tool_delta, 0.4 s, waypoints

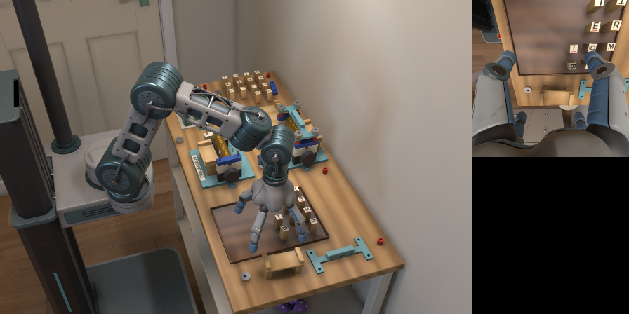R 87 1013 856, -3 100 0, 87 2 -49, 160, tips 0 -91 157, 91 0 157, 0 91 157, -90 0 157. Base. Camera 1141, 0 68 74, 100 0 0

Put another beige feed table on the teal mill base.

R414605527497501505500t500500500i500500500m500499500r500500500 B500500500
